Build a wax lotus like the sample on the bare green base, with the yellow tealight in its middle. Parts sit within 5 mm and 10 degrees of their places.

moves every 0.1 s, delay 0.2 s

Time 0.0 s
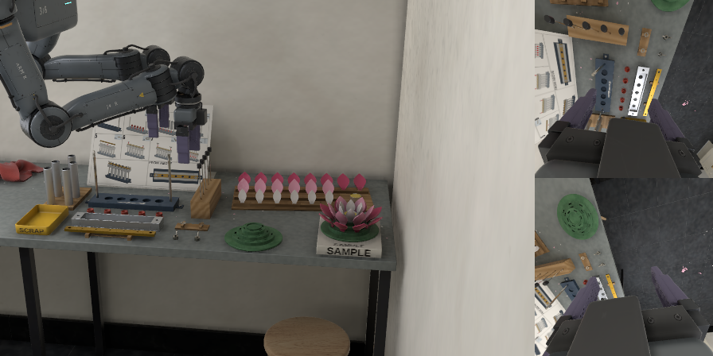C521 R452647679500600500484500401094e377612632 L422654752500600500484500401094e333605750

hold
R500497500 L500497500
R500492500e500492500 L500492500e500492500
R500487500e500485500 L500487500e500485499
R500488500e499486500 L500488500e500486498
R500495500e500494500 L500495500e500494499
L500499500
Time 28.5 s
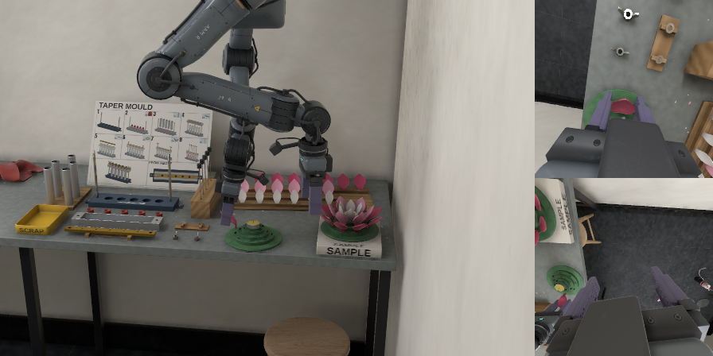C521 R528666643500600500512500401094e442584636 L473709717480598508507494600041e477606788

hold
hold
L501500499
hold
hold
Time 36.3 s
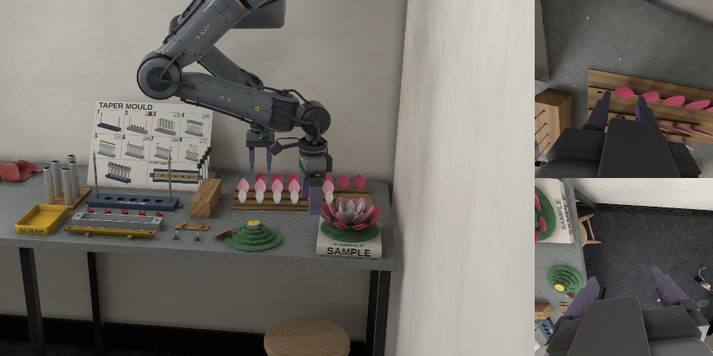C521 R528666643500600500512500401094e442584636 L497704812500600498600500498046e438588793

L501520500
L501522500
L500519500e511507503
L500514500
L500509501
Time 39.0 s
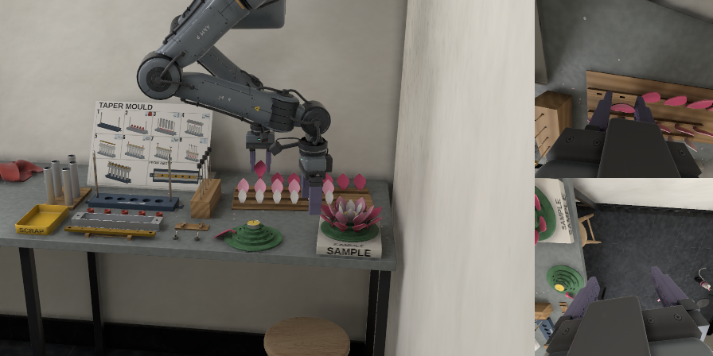C521 R528666643500600500512500401094e442584636 L497702811500600499599500488041e436584795

L500495454501544498500
L500499452500545498500
L499500452500544498500
L499500453499544497500
L499500452499545497500
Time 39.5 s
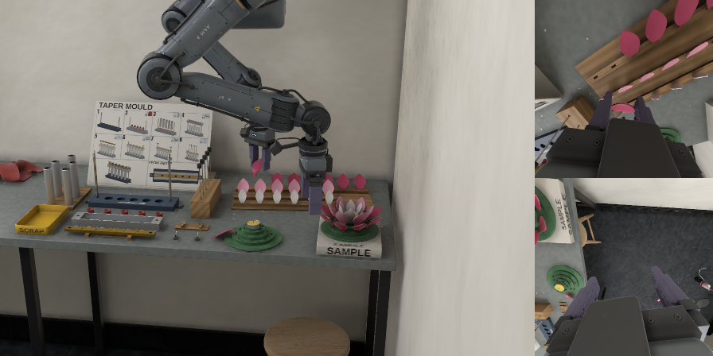C521 R528666643500600500512500401094e442584636 L497696788502600500561499421041e436577806

L498500452498545497500
L496499452498545498500e521509511
L494499453498545498500
L493500453497544498500
L491500452496544498500
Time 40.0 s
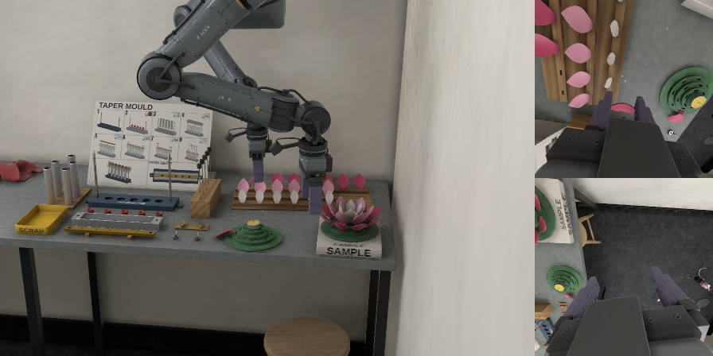C521 R528666643500600500512500401094e442584635 L495696760504600494472495404041e446581812

L489500453496545498500
L487499454496545498500
L486499454497545499500
L485500454497545499500
L485500455497544500500
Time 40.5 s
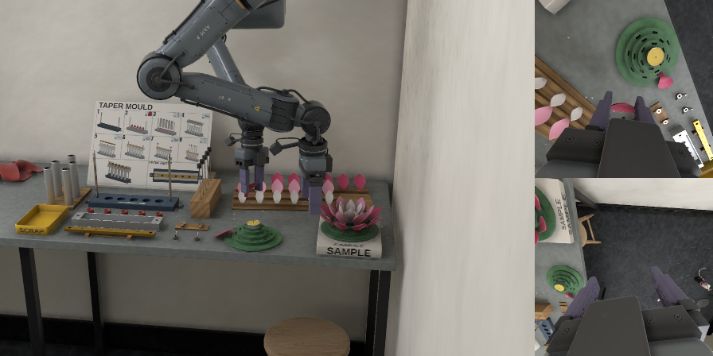C521 R528666643500600500512500401094e442584635 L490696736499599486413492451041e457590809

L484499457497544501500
L485499460497545501500
L487500464497545501500
L489500470498542502500
L492501475499537502500
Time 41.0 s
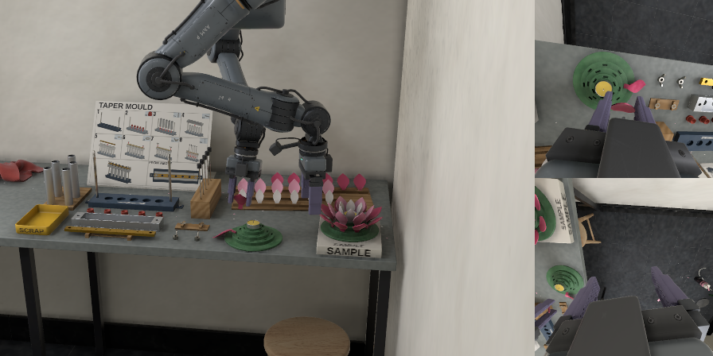C521 R528666643500600500512500401094e442584635 L482696713486598488407491535041e471602796

L495503481499528501500
L499508491500514501500
L500510499500504501500
hold
hold
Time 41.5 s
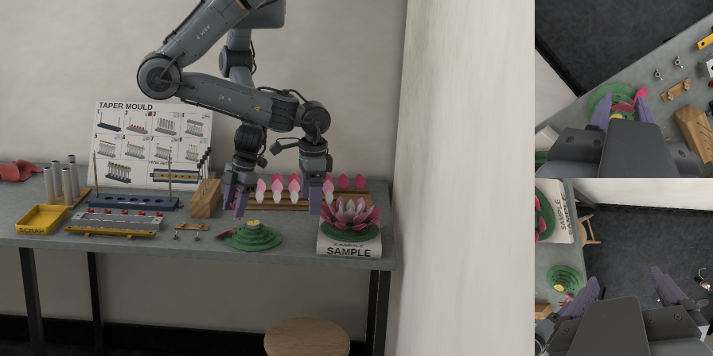C521 R528666643500600500512500401094e442584636 L479699703479598495436490576041e478607785

L500500500
hold
L500503500
L500509499501500499500
L500515499501500498500
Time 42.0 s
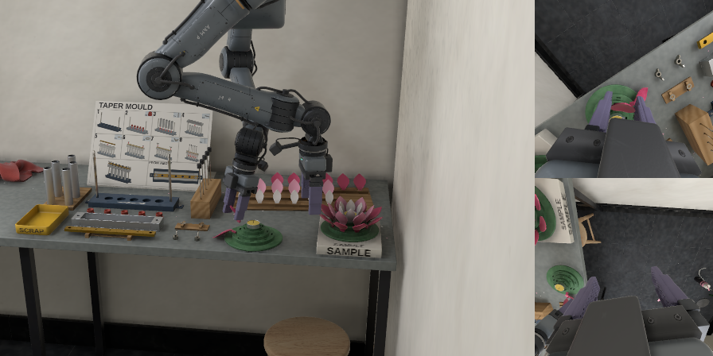C521 R528666643500600500512500401094e442584636 L479701703479598495436490576041e478607785

L500518499
L501518500500500499500
L500516500
L500512500
L500508500
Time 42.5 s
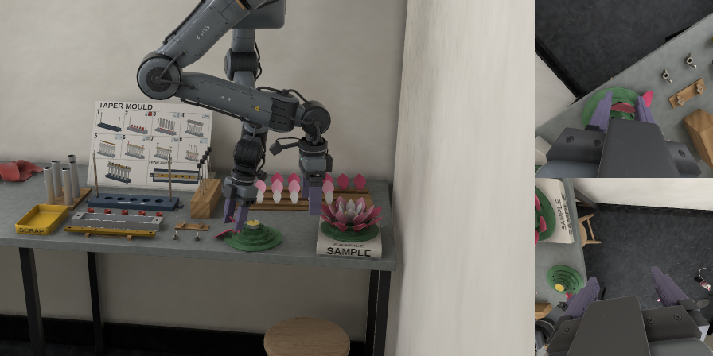C521 R528666643500600500512500401094e442584636 L479710703481598496435490576041e482609781

L500505500
L500503500
L501502500
L502502500
L502501499
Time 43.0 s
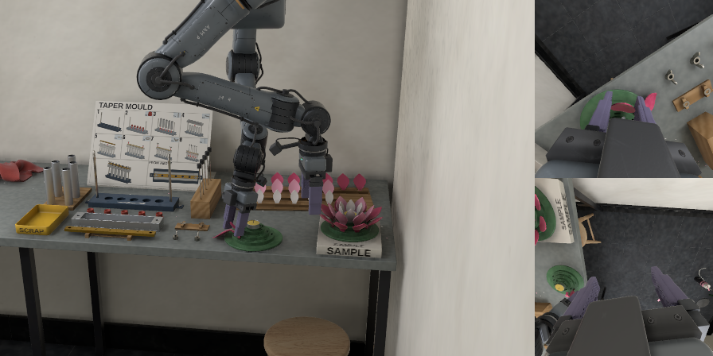C521 R528666643500600500512500401094e442584636 L479712703481598496435490576041e483609780

L502500499
L502501499500500498500
L500503499500500494500
L498504499500500490500
L497506500501500488500
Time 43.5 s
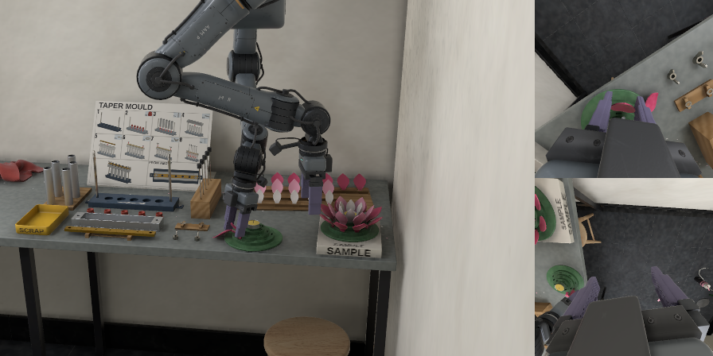C521 R528666643500600500512500401094e442584636 L479712702485599496435493576041e484609780

L497507501501500489500
L499506502502500493500
L501504501502500497500
hold
L499500500
